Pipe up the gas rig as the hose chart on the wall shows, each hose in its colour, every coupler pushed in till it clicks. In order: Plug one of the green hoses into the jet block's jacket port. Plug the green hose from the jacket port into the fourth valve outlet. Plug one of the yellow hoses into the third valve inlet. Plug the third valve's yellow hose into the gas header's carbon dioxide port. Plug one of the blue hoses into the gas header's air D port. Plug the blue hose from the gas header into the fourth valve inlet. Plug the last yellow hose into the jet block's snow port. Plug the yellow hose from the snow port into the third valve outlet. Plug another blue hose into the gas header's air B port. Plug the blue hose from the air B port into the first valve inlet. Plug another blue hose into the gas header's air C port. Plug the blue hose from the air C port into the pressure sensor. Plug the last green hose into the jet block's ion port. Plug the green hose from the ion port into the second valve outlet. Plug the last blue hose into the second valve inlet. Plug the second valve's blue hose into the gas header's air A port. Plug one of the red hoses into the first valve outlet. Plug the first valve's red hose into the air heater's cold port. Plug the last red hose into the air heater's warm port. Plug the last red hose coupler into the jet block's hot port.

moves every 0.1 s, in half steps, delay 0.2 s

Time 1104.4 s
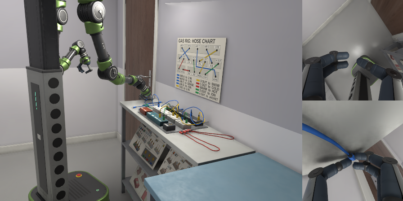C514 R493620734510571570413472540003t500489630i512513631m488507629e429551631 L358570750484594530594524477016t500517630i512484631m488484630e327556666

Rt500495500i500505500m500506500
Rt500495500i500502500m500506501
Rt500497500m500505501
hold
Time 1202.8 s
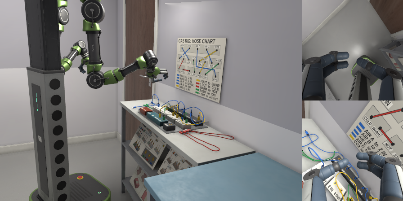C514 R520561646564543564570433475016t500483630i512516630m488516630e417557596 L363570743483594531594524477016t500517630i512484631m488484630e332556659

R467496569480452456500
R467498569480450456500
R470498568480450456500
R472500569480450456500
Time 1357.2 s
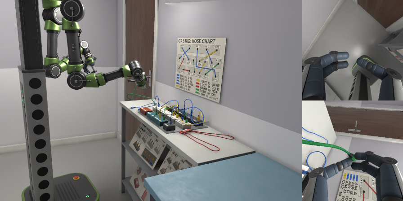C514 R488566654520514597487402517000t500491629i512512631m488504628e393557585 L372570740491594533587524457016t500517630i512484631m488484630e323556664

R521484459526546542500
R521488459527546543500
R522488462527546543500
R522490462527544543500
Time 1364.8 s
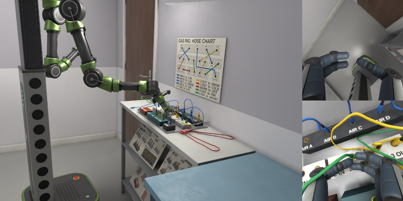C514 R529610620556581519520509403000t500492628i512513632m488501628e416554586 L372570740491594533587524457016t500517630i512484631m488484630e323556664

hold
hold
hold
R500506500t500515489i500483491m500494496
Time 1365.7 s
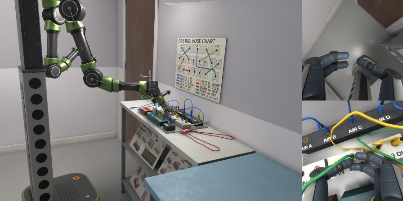C514 R529611620556581519520509403000t500493627i512514632m488498627e417554586 L372570740491594533587524457016t500517630i512484631m488484630e323556664

hold
R498506499
R499510502
hold
hold
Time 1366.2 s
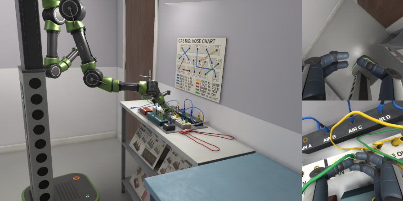C514 R529611620556581519521509403000t500493627i512514632m488498627e417554586 L372570740491594533587524457016t500517630i512484631m488484630e323556664

hold
R497510501
R499512502
hold
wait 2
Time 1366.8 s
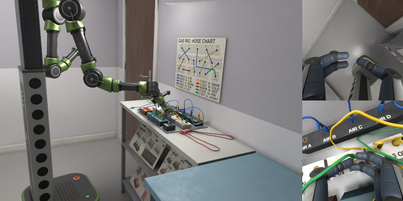C514 R529612620556581519520509403000t500493627i512514632m488498626e417554586 L372570740491594533587524457016t500517630i512484631m488484630e323556664

R495510502
hold
R497512501
hold
R499510502
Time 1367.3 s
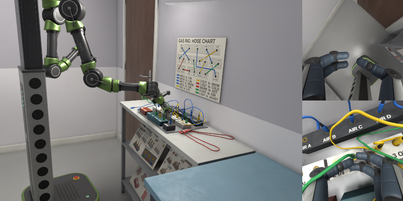C514 R529612620556580519520509403000t500494627i512514632m488498626e417554586 L372570740491594533587524457016t500517630i512484631m488484630e323556664

R500510504
R497510505
R495510504
hold
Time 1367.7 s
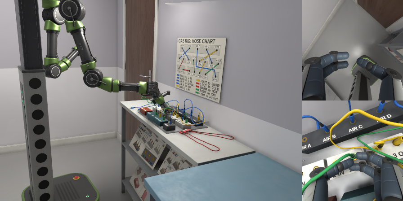C514 R529612620556581519520509403000t500494626i512514632m488498626e417554586 L372570740491594533587524457016t500517630i512484631m488484630e323556664

R496510500
hold
hold
hold
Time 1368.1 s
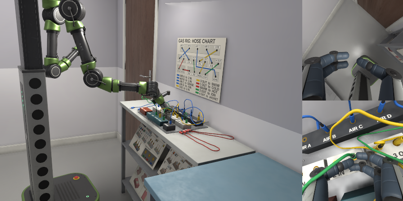C514 R529612620556580519520509403000t500494626i512514632m488498626e417554586 L372570740491594533587524457016t500517630i512484631m488484630e323556664

R496504498t500516488i500478488m500494496
R498500495t500506495i500487493m500503500
Rt500494501i500497497m500514504
R497498496t500490503i500501499m500517505
Rt500489503i500503499
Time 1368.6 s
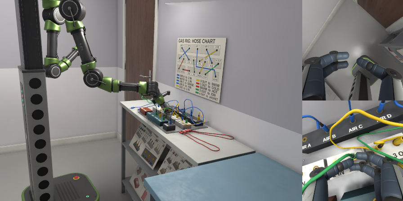C514 R529612620556581519521509403000t500493627i512514632m488500626e417554586 L372570740491594533587524457016t500517630i512484631m488484630e323556664

R496498495m500513504
R492498494502500496500t500497501m500511504
R488496489505500496500m500510503
R484494487505500494500t500501500m500509503
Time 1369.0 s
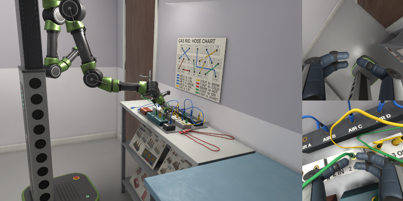C514 R529611620555581519521509403014t500483629i512516631m488512629e416554586 L372570740491594533587524457016t500517630i512484631m488484630e323556664

R483488485506500492500
R486480488507500490500i500499500m500504503
R490474493508500488500m500501502
R494478495507500490500m500496499
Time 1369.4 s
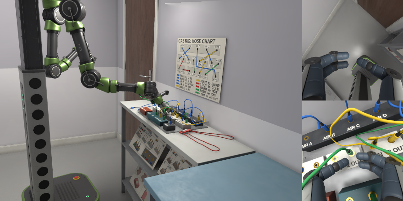C514 R526610618559578522521511403018t500483630i512516631m488521632e412555585 L372570740491594533587524457016t500517630i512484631m488484630e323556664

R498484499506500492500m500494498
hold
hold
hold
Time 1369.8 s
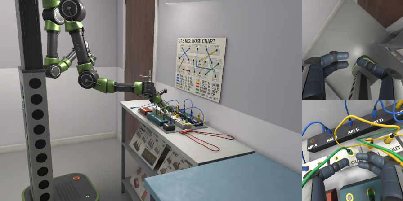C514 R526607617562575524521514403015t500483630i512515630m488517631e410556585 L372570740491594533587524457016t500517630i512484631m488484630e323556664

R498498499
hold
hold
R513498509501500498500t500501500
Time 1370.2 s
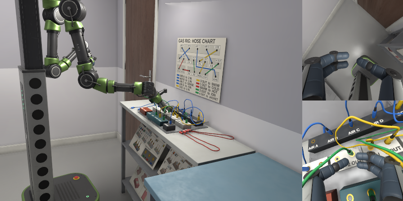C514 R526607617562574525522514403015t500483630i512515630m488516631e410556585 L372570740491594533587524457016t500517630i512484631m488484630e323556664

R527498518502500496500m500499500
R528498519
hold
hold
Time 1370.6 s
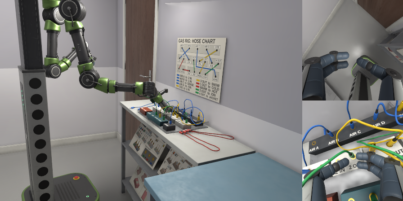C514 R529607620563573525522514403014t500484629i512515630m488515631e413555585 L372570740491594533587524457016t500517630i512484631m488484630e323556664

hold
hold
hold
Rt500503500i500497500m500497500
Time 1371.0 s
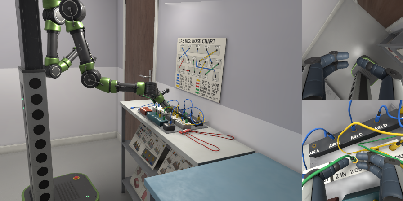C514 R530607620563573525522514403014t500484629i512515630m488515631e413555585 L372570740491594533587524457016t500517630i512484631m488484630e323556664

Rt500505500i500495500m500495500
Rt500505500m500495500
Rt500505500i500495500m500495500
Rt500505500i500495500m500495500
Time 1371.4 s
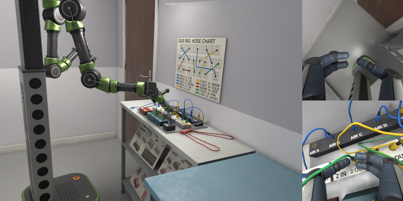C514 R530607620563573525522514403007t500487630i512512631m488512631e413555585 L372570740491594533587524457016t500517630i512484631m488484630e323556664

Rt500505500i500495500m500495500
Rt500505500i500495500m500495500
Rt500499500i500500499m500495500
Rt500499499i500500499m500495500
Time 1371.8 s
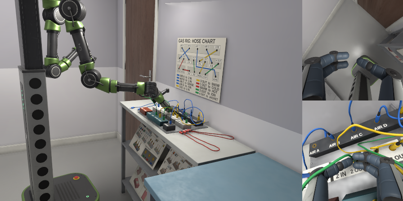C514 R530607620563573525522514403000t500492630i512508632m488506631e413555585 L372570740491594533587524457016t500517630i512484631m488484630e323556664

Rt500505497i500496497m500498498
Rt500512492i500490495m500494495
R498502499t500515491i500488494m500493494
R498508499
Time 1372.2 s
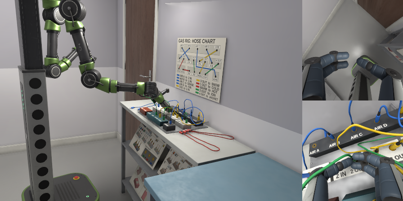C514 R530607620563573525522514403000t500492630i512508631m488502630e413555585 L372570740491594533587524457016t500517630i512484631m488484630e323556664

R499512497t500513491i500487492
R499516497m500494496
Ri500486492
R499516497t500514490i500485491
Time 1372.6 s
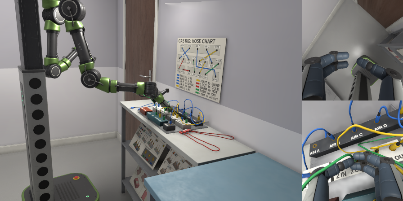C514 R530607620564573525522514403000t500495628i512509632m488501628e414555585 L371570740491594533587524457016t500517630i512484631m488484630e323556664

Rm500493496
Rm500493495
Rt500514490i500484490
hold
R499516497t500515489i500483490m500492495
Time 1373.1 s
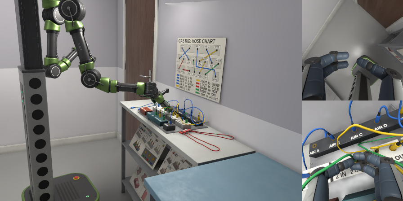C514 R530607620564573525522514404000t500495627i512509632m488500628e414555585 L371570740491594533587524457016t500517630i512484631m488484630e323556664

R500520496
R500522496
R496522494t500516489i500482489m500492495
hold
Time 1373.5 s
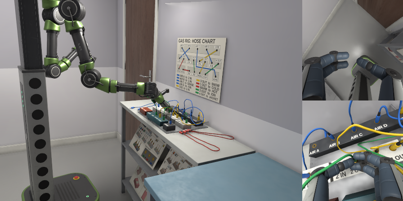C514 R530607620564572525522514404000t500495627i512510632m488500627e414555585 L371570740491594533587524457016t500517630i512484631m488484630e323556664

Rt500517488i500481488m500491494
R500520496
hold
hold
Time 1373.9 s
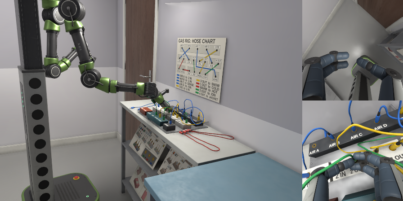C514 R530607620564572526522514404000t500495627i512510632m488499627e414555585 L371570740491594533587524457016t500517630i512484631m488484630e323556664

R500522496
R500524496
R497524496
R496524494
R499524493
R502524492
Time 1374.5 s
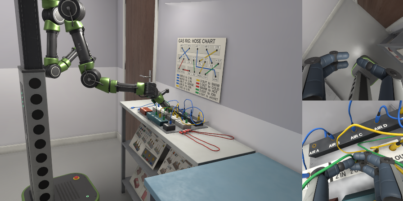C514 R530607620564572526522514404000t500495627i512510632m488499627e414555585 L371570740491594533587524457016t500517630i512484631m488484630e323556664

R505524496
R503524499
R502524501
R498524499
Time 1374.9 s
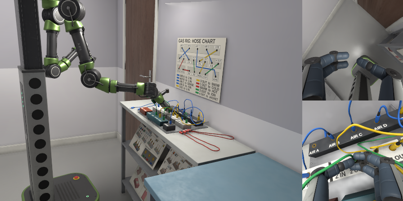C514 R530607620564572526522515404000t500495627i512510632m488499627e414555585 L371570740491594533587524457016t500517630i512484631m488484630e323556664

hold
R498524495
R501516494
R499516493
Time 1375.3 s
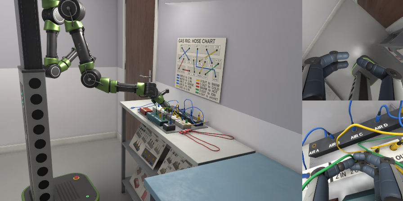C514 R530608620564573526522515404000t500496627i512510632m488499627e414555585 L371570740491594533587524457016t500517630i512484631m488484630e323556664

hold
hold
R501518494
R501520494
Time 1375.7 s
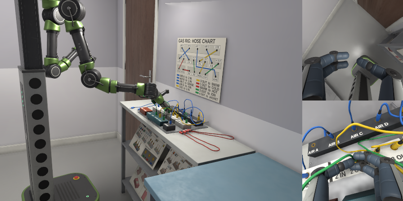C514 R530608620564573526522515404000t500495627i512510632m488499627e414555585 L371570740491594533587524457016t500517630i512484631m488484630e323556664

R499520493
R497520492
R500520491
R503520490
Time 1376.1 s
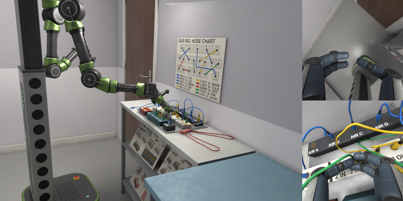C514 R530608620564572526522515404000t500495627i512509632m488499627e414555585 L371570740491594533587524457016t500517630i512484631m488484630e323556664

R504520493
R505520496
R504520497
R501520498
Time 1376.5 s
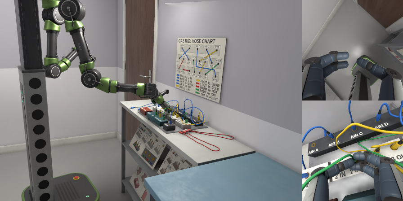C514 R530608620564572526522515404000t500495627i512510632m488499627e414555585 L371570740491594533587524457016t500517630i512484631m488484630e323556664

R500520496
R499520493
hold
hold
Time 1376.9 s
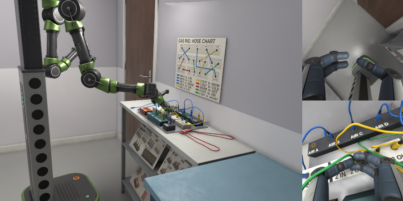C514 R530608620564572526522515404000t500495627i512510632m488499627e414555585 L371570740491594533587524457016t500517630i512484631m488484630e323556664

hold
R498508495t500516488
R499500497t500510492i500487491m500498497
R498498499t500498499i500498496m500508501
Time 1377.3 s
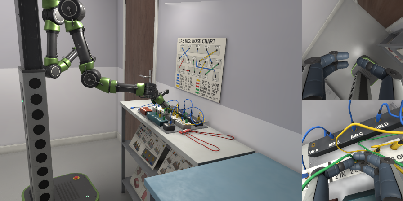C514 R530608620564572526522515404000t500495627i512509632m488499627e414555585 L371570740491594533587524457016t500517630i512484631m488484630e323556664

R496496498t500489502i500506498m500516503
R491494495t500487503i500507499m500515503
R481488493t500488503i500508501m500511503
R471480490t500495501i500504501
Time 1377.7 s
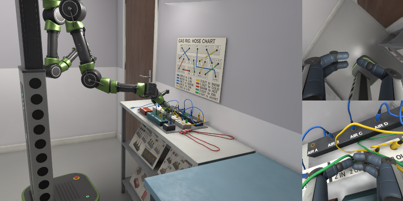C514 R530608620563573525522514403007t500487628i512513630m488511629e413555585 L372570740491594533587524457016t500517630i512484631m488484630e323557664

R464470486
R457456478t500501500
R452444471
R449434463
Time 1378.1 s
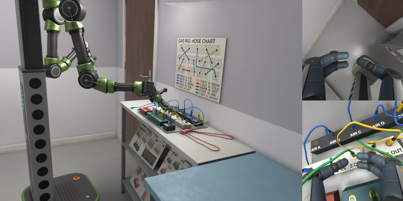C514 R526605618563573525522514403016t500482629i512516631m488516631e410556585 L372570740491594533587524457016t500517630i512484631m488484630e323556664

R452430458
R459434452
R467442454
R479460467
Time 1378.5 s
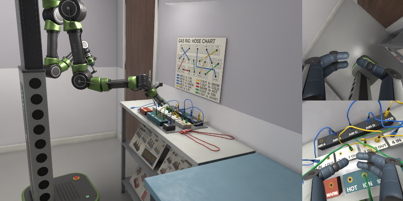C514 R518594612563573525522515403016t500483629i512516631m488516631e401557584 L372570740491594533587524457016t500517630i512484631m488484630e323556664

hold
hold
hold
hold
